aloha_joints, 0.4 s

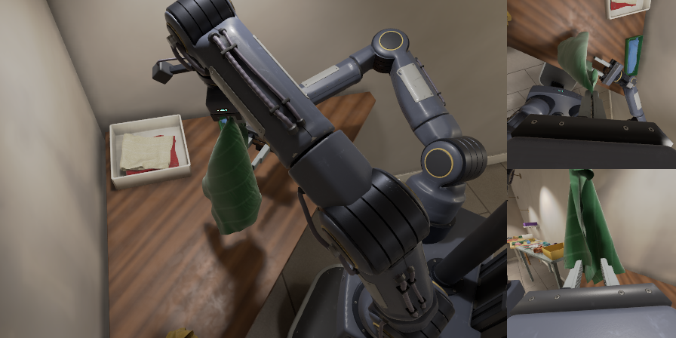R joints 33 63 54 97 37 44 -120, 488 43 232, -2 100 0, 100 2 0, 34. L joints -13 25 12 54 -4 105 51, 469 109 442, -6 -34 -94, 45 -85 27, 2. Torso joints 461. Base. Camera 225 520 889, 28 -55 -78, -87 -50 4
[-0.232, 0.433, 0.216, 0.941, -0.076, 1.830, 0.885, 0.02, 0.583, 1.095, 0.934, 1.690, 0.644, 0.761, -2.101, 0.31, 0.461, 0.000, 0.000, 0.000]

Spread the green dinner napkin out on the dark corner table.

[-0.231, 0.433, 0.216, 0.940, -0.076, 1.830, 0.884, 0.03, 0.548, 1.118, 0.942, 1.687, 0.652, 0.714, -2.107, 0.31, 0.461, 0.000, 0.000, 0.000]
